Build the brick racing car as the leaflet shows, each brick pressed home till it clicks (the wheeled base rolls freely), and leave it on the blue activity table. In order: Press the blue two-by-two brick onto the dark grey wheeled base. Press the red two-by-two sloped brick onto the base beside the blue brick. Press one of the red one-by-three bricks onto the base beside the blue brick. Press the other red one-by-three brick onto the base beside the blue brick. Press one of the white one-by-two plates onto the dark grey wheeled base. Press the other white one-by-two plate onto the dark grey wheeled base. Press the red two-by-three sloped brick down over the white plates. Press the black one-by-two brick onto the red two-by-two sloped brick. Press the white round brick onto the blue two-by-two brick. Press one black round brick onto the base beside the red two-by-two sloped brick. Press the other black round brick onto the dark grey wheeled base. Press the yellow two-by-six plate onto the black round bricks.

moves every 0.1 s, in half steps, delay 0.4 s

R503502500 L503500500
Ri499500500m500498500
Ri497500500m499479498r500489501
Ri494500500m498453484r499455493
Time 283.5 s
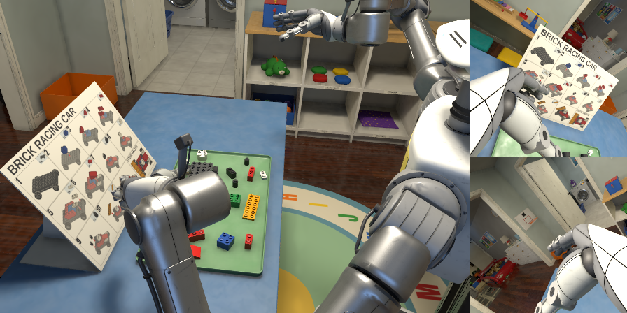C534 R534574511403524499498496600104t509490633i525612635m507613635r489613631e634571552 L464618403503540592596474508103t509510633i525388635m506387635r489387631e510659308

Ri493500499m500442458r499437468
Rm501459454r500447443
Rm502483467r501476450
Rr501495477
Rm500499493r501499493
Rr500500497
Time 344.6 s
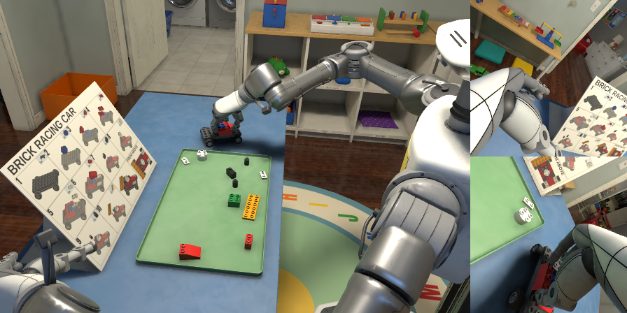C534 R497663528494593536402501482027t514520634i516578635m507549568r489546560e604612555 L432618352503540592596474508103t509510633i525388635m506387635r489387631e516654298

R502502499501500502500t499526494
R502502499504500502500t499526494
Rt499526494
R503506500503500500500t499526494
R503508500t499526494
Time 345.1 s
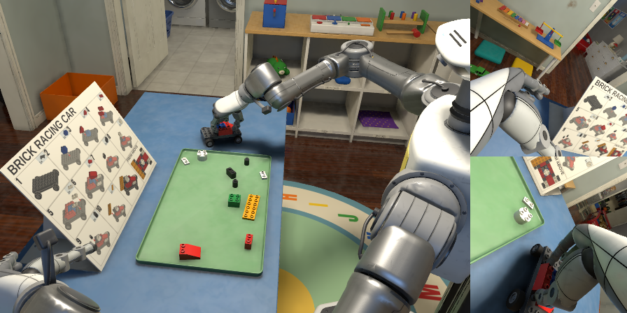C534 R497663528494593536402501482027t514520634i516578635m507549568r489546560e604612555 L433618352503540592596474508103t509510633i525388635m506387635r489387631e516654298

R501510502t499526494
R502514503t498526494
R502516503t498525494i504475494
R504516505t498525494
R502516506499500498500t498525494
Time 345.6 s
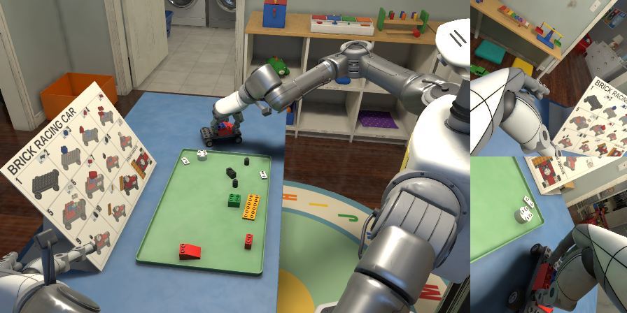C534 R497663528493592539402501482027t514520634i516578635m507549568r489546560e604612555 L433618352503540592596474508103t509510633i525388635m506387635r489387631e516654298

R502512503t498525494
R503506500t498525494
R504502499t498525494
Rt498526493
Rt498526493
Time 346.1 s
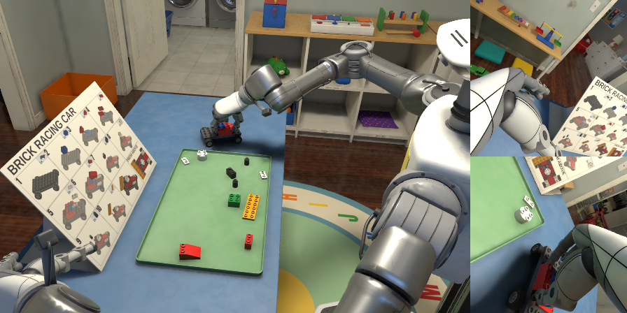C534 R497663528493592539402501482027t514520634i516578635m507549568r489546560e603612554 L433618352503540592596474508103t509510633i525388635m506387635r489387631e516654298

Rt498525494
Rt498525494
Rt499513498i502487498
Rt500501500i500500501
Rt500499500i500501500
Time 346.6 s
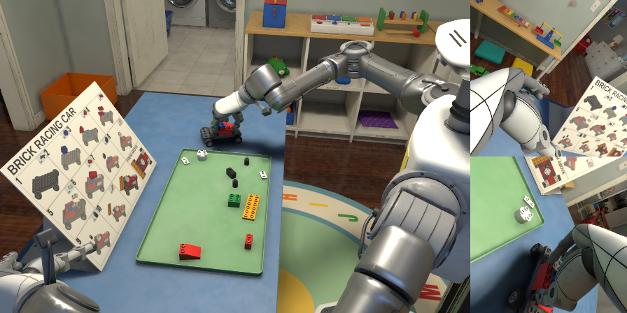C534 R497663528494592538402501482027t514521634i516578636m507549568r489546560e604612555 L433618352503540592596474508103t509510633i525388635m506387635r489387631e516654298

hold
Rt500499499i500500499
Rt500499500i500501500
Rt499496500i500505500m500500501
Rt499495500i500508500m500499506r500498505
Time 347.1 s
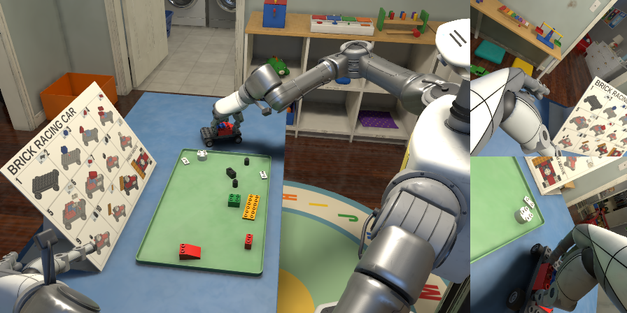C534 R497663528494592538402501482029t513519634i516580636m507549568r489546560e604612555 L433618352503540592596474508103t509510633i525388635m506387635r489387631e516654298

Rt500497500i501508499
Rm500500506r500499506
R503492500m500500506r500499506
R503476500t500501500i500501500m500499506r500499506
R503462500i500498501
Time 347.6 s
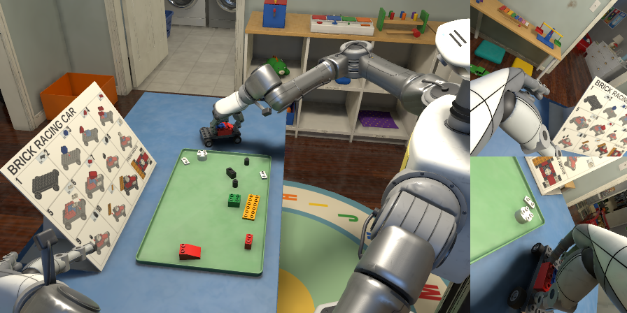C534 R497663528494592538402501482036t513514634i516586636m507548571r489545563e604612555 L433618352503540592596474508103t509510633i525388635m506387635r489387631e516654298

R503458500i500497501
R503468500m500500501
R503484500
hold
hold
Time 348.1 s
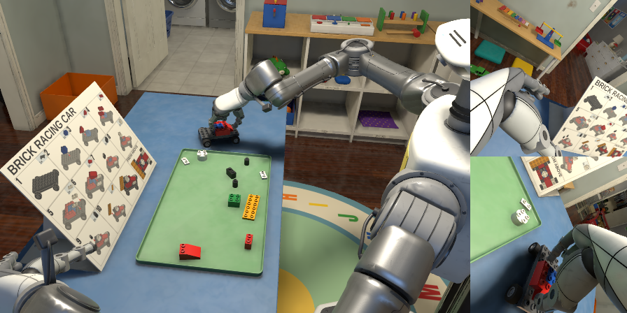C534 R497657528494592538402501482036t513515634i517588635m507547579r489543571e604608555 L433618352503540592596474508103t509510633i525388635m506387635r489387631e516654298

hold
Rt499497501i499504501
Rt498490502i499512501
Rt497482501i500517500
Rt497480498i501518498
Rt498485498i501514498
Rt499492498
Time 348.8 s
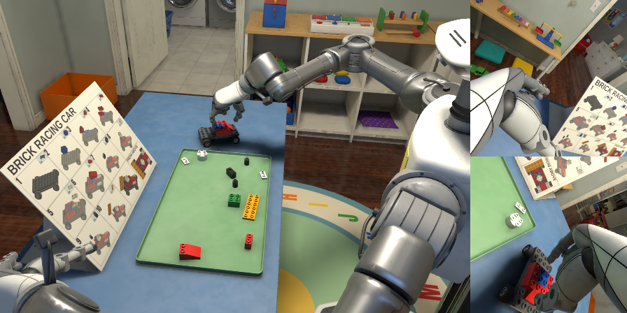C534 R497655528494592538402501482039t512513634i516590636m507547580r489543571e604607555 L433618352503540592596474508103t509510633i525388635m506387635r489387631e516654298

hold
hold
R496502495497508500500t501505501i500498501
R489504488496516501500t501508501i499495501
R483506483494522499500t502511501i500492501
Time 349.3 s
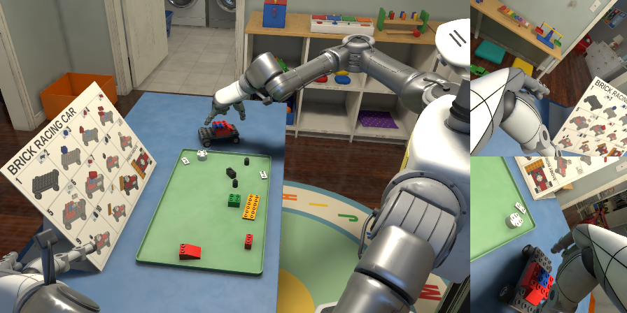C534 R497655528494592538402501482073t509490633i517611635m507547580r489543571e604607555 L433618352503540592596474508103t509510633i525388635m506387635r489387631e516654298

R479508478493526500500t502510500i500490500
R474506475490532500500t502510499i500490499e447504479
R471508471488536501500t502510496i500491497e443504473
R470508473490538503500t502510493i499491494
R470510470490540503500t503510490i500491491
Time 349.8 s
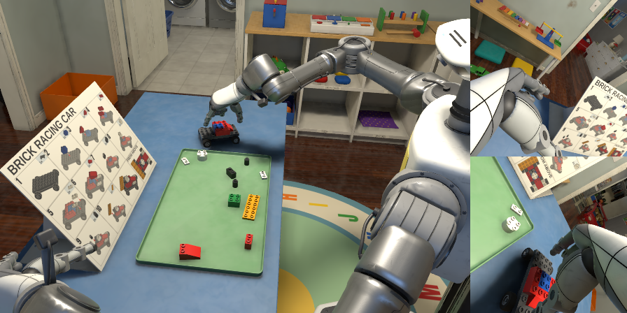C534 R494656525499594535400501494059t510500634i516603636m507547580r489543571e597609552 L432618352503540592596474508103t509510633i525388635m506387635r489387631e516654298

R470508470490540503500t502510492i500490491
R470508470489538506500t502510495i501490494
R470508470490538507500t501505499i500500501
R470510470490540507500t499498503i500499501m500500499r500500499
R470510470490540507500t498492503i500498499m500500501r500500501
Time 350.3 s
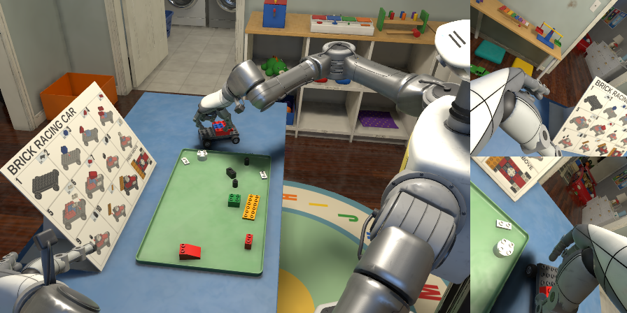C534 R486658517508597524404501527034t514516625i516586628m507547580r489543571e582612544 L432618352503540592596474508103t509510633i525388635m506387635r489387631e516654298

R472508469492538506500t500497499i500498498m500500501e452508456
R473508470493538508500t501502497i500499498r500500501e455504456
R473508470493540510500t501505497i500497499
R474510472493538510500t501504499m500500499
R475508473494534509500
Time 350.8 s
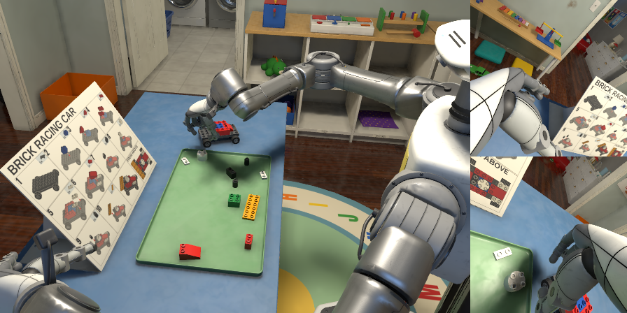C534 R477660507509599510422501562030t514517625i517579624m507547581r489543572e570616534 L432618352503540592596474508103t509510633i525388635m506387635r489387631e516654298

R481508477496528508500t500502500
R486506481498524507500t500499500
R489504486499518506500t500503499i501496499m500500499r500500498
R492504489498514504500t500501500i500499500m500500501r500500499
hold
